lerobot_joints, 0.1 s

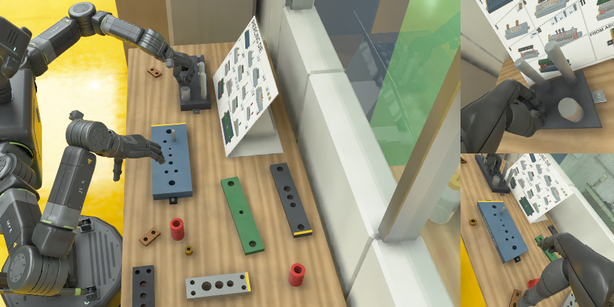R joints 119 77 -68 127 103 -88 29, 369 -269 223, 0 1 -100, 91 42 0, 96, tips 15 -12 123, 21 106 124, 4 106 125, -13 107 122, -28 104 102. L joints 102 49 -89 100 59 -79 69, 592 245 57, 0 0 -100, -97 -26 0, 3, tips 16 -35 124, 24 -53 125, 6 -54 126, -10 -40 61, -21 -40 55. Torso joints 198. Base. Camera 384 -1108 1163, 19 65 -74, 97 -26 1
{"right_j1.pos": 118.8, "right_j2.pos": 77.5, "right_j3.pos": -67.6, "right_j4.pos": 126.6, "right_j5.pos": 102.7, "right_j6.pos": -87.5, "right_j7.pos": 29.0, "right_grip.pos": 100, "right_thumb_x.pos": 15.0, "right_thumb_y.pos": -12.1, "right_thumb_z.pos": 123.1, "right_index_x.pos": 21.1, "right_index_y.pos": 105.7, "right_index_z.pos": 124.2, "right_middle_x.pos": 4.0, "right_middle_y.pos": 106.3, "right_middle_z.pos": 125.3, "right_ring_x.pos": -12.5, "right_ring_y.pos": 106.7, "right_ring_z.pos": 121.6, "right_little_x.pos": -28.1, "right_little_y.pos": 104.4, "right_little_z.pos": 102.2, "left_j1.pos": 101.5, "left_j2.pos": 48.6, "left_j3.pos": -88.9, "left_j4.pos": 99.7, "left_j5.pos": 58.7, "left_j6.pos": -78.7, "left_j7.pos": 68.7, "left_grip.pos": 4, "left_thumb_x.pos": 15.6, "left_thumb_y.pos": -35.0, "left_thumb_z.pos": 124.2, "left_index_x.pos": 23.6, "left_index_y.pos": -52.7, "left_index_z.pos": 125.3, "left_middle_x.pos": 5.8, "left_middle_y.pos": -54.1, "left_middle_z.pos": 125.7, "left_ring_x.pos": -9.9, "left_ring_y.pos": -40.4, "left_ring_z.pos": 61.1, "left_little_x.pos": -20.8, "left_little_y.pos": -40.2, "left_little_z.pos": 55.0, "t1.pos": 197.6, "forward.pos": 0.0, "left.pos": 0.0, "turn_left.pos": 0.0}

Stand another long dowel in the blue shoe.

{"right_j1.pos": 118.8, "right_j2.pos": 77.5, "right_j3.pos": -67.6, "right_j4.pos": 126.6, "right_j5.pos": 102.7, "right_j6.pos": -87.5, "right_j7.pos": 29.0, "right_grip.pos": 100, "right_thumb_x.pos": 14.9, "right_thumb_y.pos": -12.0, "right_thumb_z.pos": 123.1, "right_index_x.pos": 21.1, "right_index_y.pos": 105.6, "right_index_z.pos": 124.3, "right_middle_x.pos": 3.9, "right_middle_y.pos": 106.3, "right_middle_z.pos": 125.3, "right_ring_x.pos": -12.6, "right_ring_y.pos": 106.7, "right_ring_z.pos": 121.6, "right_little_x.pos": -28.2, "right_little_y.pos": 104.3, "right_little_z.pos": 102.2, "left_j1.pos": 101.9, "left_j2.pos": 48.6, "left_j3.pos": -88.7, "left_j4.pos": 99.6, "left_j5.pos": 59.0, "left_j6.pos": -79.0, "left_j7.pos": 68.4, "left_grip.pos": 0, "left_thumb_x.pos": 15.4, "left_thumb_y.pos": -43.3, "left_thumb_z.pos": 121.6, "left_index_x.pos": 22.7, "left_index_y.pos": -49.1, "left_index_z.pos": 123.8, "left_middle_x.pos": 5.5, "left_middle_y.pos": -47.9, "left_middle_z.pos": 122.8, "left_ring_x.pos": -9.9, "left_ring_y.pos": -40.4, "left_ring_z.pos": 59.4, "left_little_x.pos": -20.5, "left_little_y.pos": -40.0, "left_little_z.pos": 54.2, "t1.pos": 197.6, "forward.pos": 0.0, "left.pos": 0.0, "turn_left.pos": 0.0}
